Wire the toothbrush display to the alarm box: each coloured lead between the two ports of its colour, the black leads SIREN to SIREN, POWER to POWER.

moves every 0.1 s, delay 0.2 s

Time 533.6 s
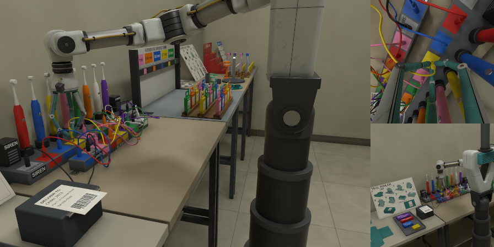C518 R404578475499600500405499530008t500490698i510506699m492505698e492495503

R503502500
R503496500
R503485501
R504473503e502486510
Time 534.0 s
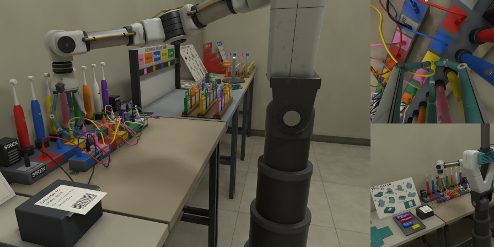C518 R405578475500600500405499530008t500490698i510506699m492505698e492495503

R504462504t500508497i488493495m512494495
R505460505t500507498i490494497m509495497
R504467504
R503475502i490494496
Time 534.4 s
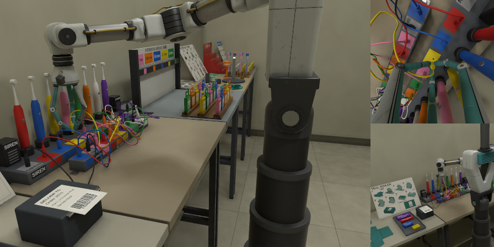C518 R406570477500600500405500530008t500490698i510506699m491505699e493490507

R502486501m510495496
hold
hold
hold
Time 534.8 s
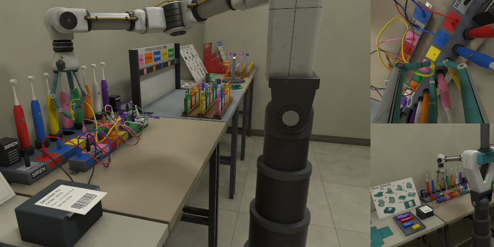C518 R407562478500600500405500530008t500490699i510506699m491505699e494488508

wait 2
R500502498t500506498i491495497m509496497
R499508496i492495497m508496497
R498518494t500505498m507497497
R496525493t500505499i493496498m506497498
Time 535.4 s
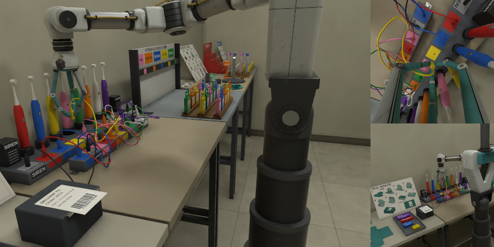C518 R406564478500600500405500530009t500490699i510506699m491505699e493488508

R496529492t500504499
R496528492i494496498
R498523495
R500518497
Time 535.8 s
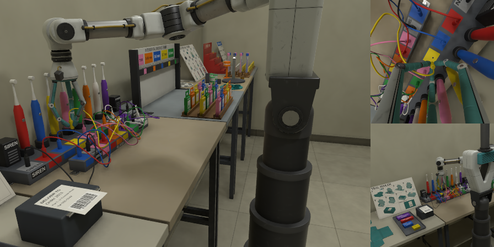C518 R404574475500600500405500530009t500489699i510506700m491505699e492492504

R500512498m506497498
R501509499e499501498
R502505499
R503503500
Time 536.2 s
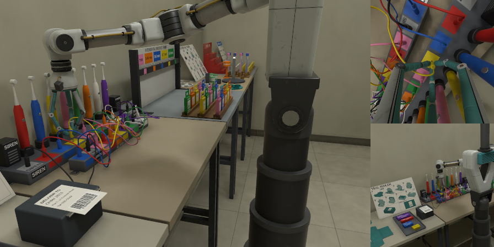C518 R404578475500600500405500530009t500489699i510506700m491505699e492495502

R504501500
R503501500t500505498i493495497m507496497
R502501499500500500500t500506498i492495497m508496497
Ri491495497
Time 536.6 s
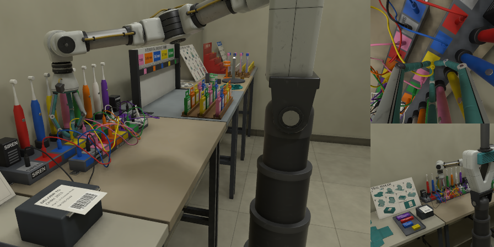C518 R405579475500600500405500530009t500489699i510506699m491505699e492494503

hold
Rt500507498i489494496m510495497
Rt500511496i485491494m514492494
Rm515492494
R501502499
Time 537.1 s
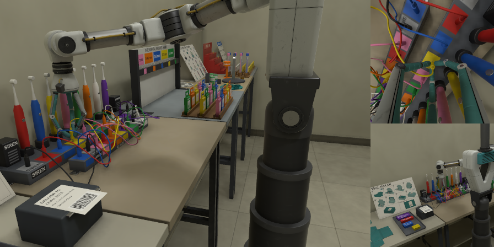C518 R405579475500600500405500530008t500490699i510506699m491505699e492495503

R501503499
R502505499
R502506499
R503507499
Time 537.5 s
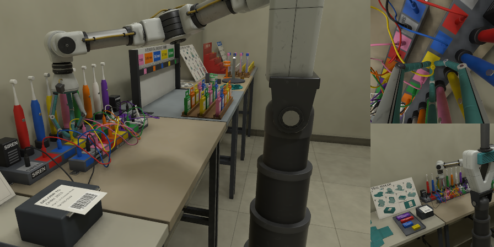C518 R405579475499600500405499530008t500490698i510506699m492505699e492495503

R503507499
hold
hold
R502501499
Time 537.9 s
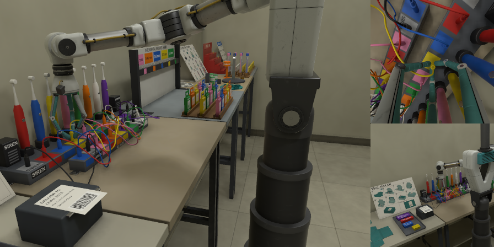C518 R405580475499600500405499530008t500491698i510506699m492505698e492495503

R502499499t500506498i490493496m510495496
R501498499t500499500i498498499m501500499
Rt500494501i504502500m495503501
Rt500493501i505502500m494503501
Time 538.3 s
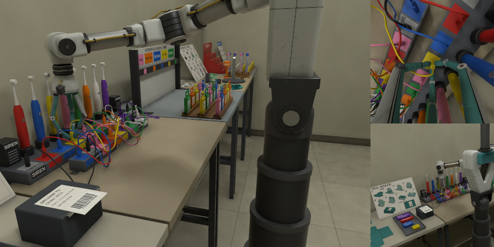C518 R405580475500600500405500530010t500489698i510506699m491505698e492495503

R501498499m495503501
R500492499t500498500m498501500
R500486499i500500501
R500483499t500501500i499500500
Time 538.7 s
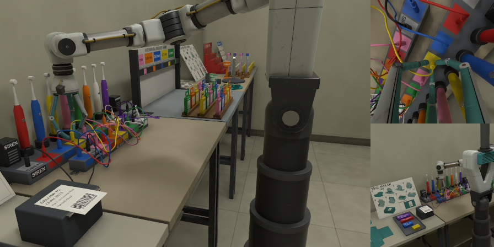C518 R405580475500600500405500530021t500483699i515508699m485508699e492495503

R501485498
R501490498
hold
hold
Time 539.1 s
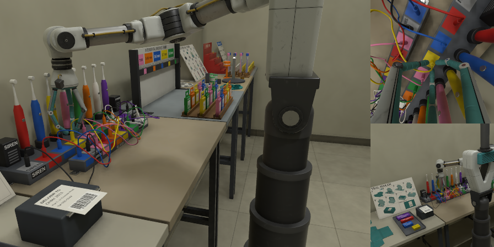C518 R405575475500600500405500530020t500484699i514508699m485508699e492493504

Rt500502500i498499500m502499500
R501498499t500504500i496498500m504498500
Rt500504500i496498500
Rt500504500i496498500m504498500
Rt500504500i496498500m504498500
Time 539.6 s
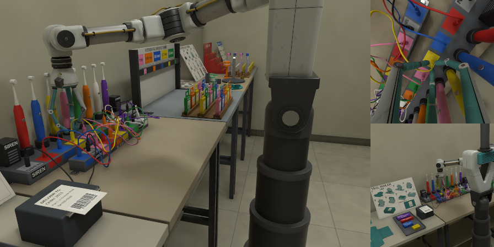C518 R405575475500600500405500530014t500487699i511507699m488507699e492493504

Rt500504500i496498500m504498500
Rt500504500i496497500m504498500
Rt500499500i500499500m504498500
Rt500502499i497498499m503498499
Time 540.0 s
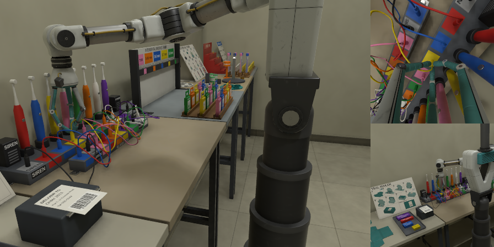C518 R405574475500600500405500530005t500491700i507505700m493504699e492493504

Rt500508497i491494496m508495496
Rt500510497i488493495m510494495
hold
Rm509495496
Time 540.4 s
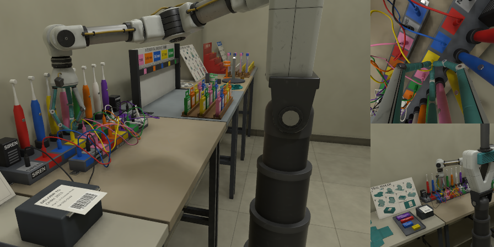C518 R405575475500600500405500530002t500492699i507504700m494503699e492493504

hold
R500500499
R500502499
R501506499
R502510499
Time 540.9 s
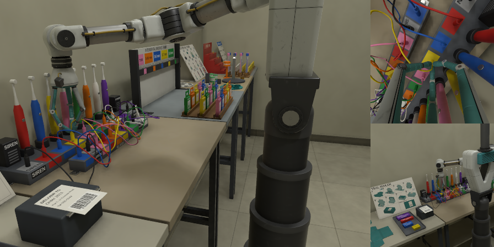C518 R405575475500600500405500530002t500493699i506504700m494504699e492493504

R503514499t500510497i488492495m511493496
R503516499t500511496i486491494m512492495
R503516499m513492495
R504517498
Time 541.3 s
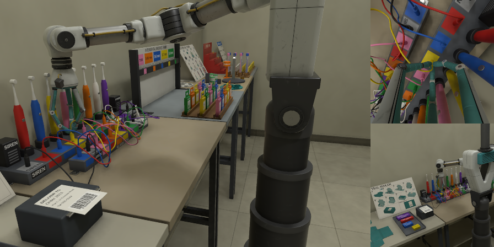C518 R404576475499600500405499530002t500493699i506504699m494504699e492494503

R503514498
hold
hold
R503510498
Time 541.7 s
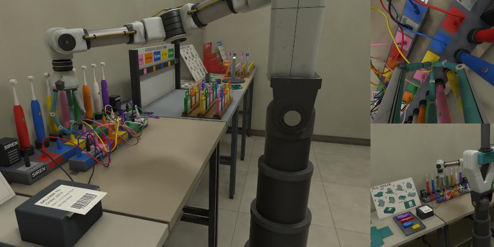C518 R405577475499600500405499530002t500493699i506504699m494503698e492495503

R502507498
R502505499
R502504498
hold
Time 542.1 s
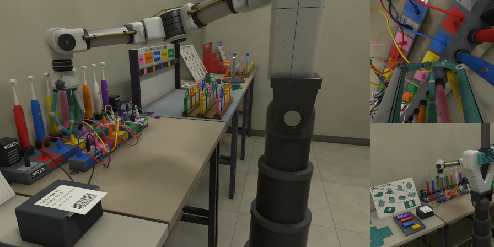C518 R405577475499600500405499530002t500493699i506504699m494503699e492494503

hold
R502501498
R502499498t500506497i492494496m508495496
Rt500497500i502500499m499501499
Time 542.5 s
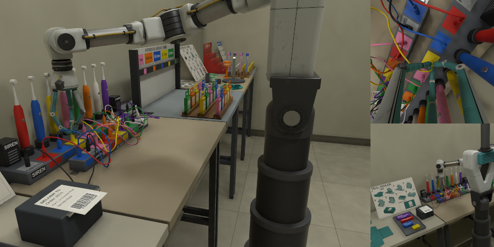C518 R405577475499600500405499530002t500493699i506505699m494504699e492494503

R502499499t500491501i508504501m492504501
Rt500490501i509504501m491505501
R502498499
Rt500498500
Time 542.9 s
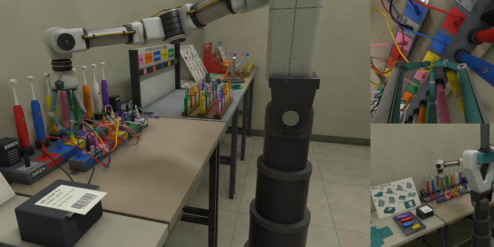C518 R405577475500600500405500530017t500484699i513508699m487507699e492494503

R501497498
R501493499t500501500m501500500
R500486499
R500472499e498487504
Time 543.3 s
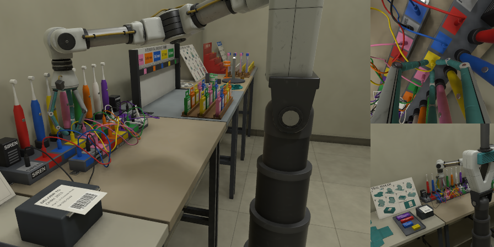C518 R405576475500600500405500530023t500482699i515509700m485509699e492494504

R501460499e498480507
R502448498e497475508
R505442498500499500500e498474509
R512440497500497500500e503475513
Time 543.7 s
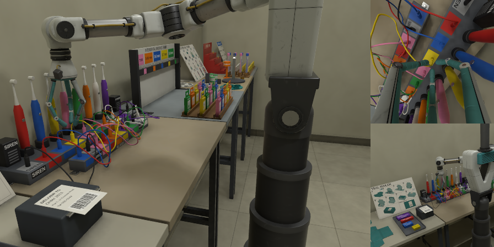C518 R405562475500600500405500530022t500483699i515509700m485509699e492488506

R521443494500495499500t500497500i502501500m497501500e507477516
R534450492500492499500t500491500i507504500m492504500
R543458490500490499500t500486500i511507500m488507500
R550464489500489500500t500484500i514508500m486508500
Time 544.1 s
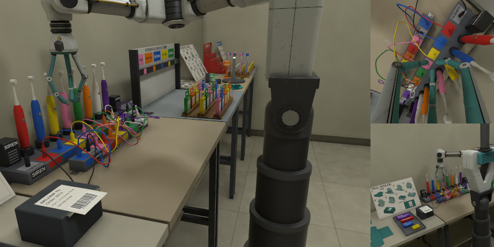C518 R413543473499600500403499523034t500476699i520511700m480512699e495480512

R553468488500488499500t500484500i515509500m486508500
R554469487500487499500t500486500i514508500m487508500
R553469487500487499500t500491500m491505500e523480523
R550471488499488499500e523473522
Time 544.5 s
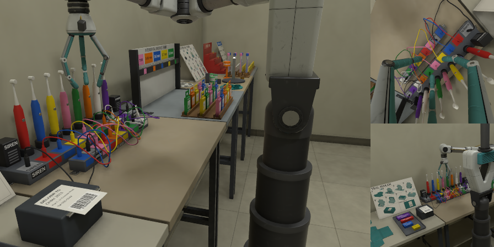C518 R429533470499600500401499511072t500457699i537521700m464521700e503477521

R545474490499490499500e520475518
R534481492499492499500
R523487494500495499500
R512492496
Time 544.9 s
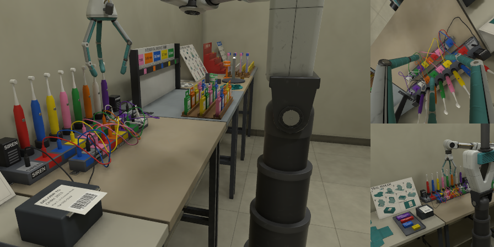C518 R445524467499600500400499497081t500453699i541523700m460523699e510469528

R505496497500499499500
R502498498
hold
hold
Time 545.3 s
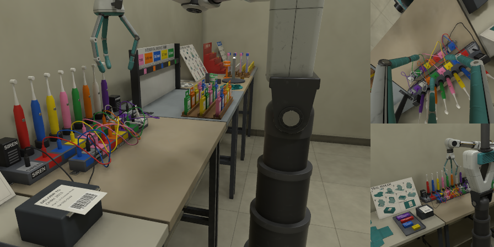C518 R447523466500600500400500495081t500453699i541523700m460523699e511468529

hold
hold
hold
hold
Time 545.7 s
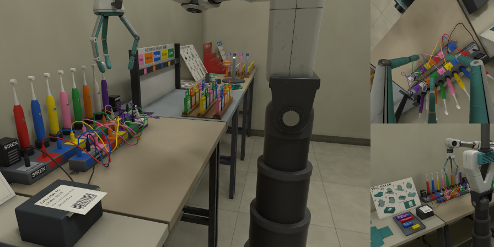C518 R447523466500600500400500495081t500453699i541523700m460523699e511468529

hold
hold
hold
hold
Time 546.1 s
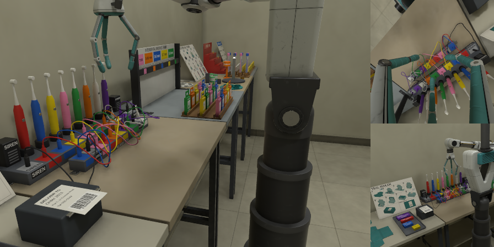C518 R447523466500600500400500495081t500453699i541523700m460523699e511468529

done
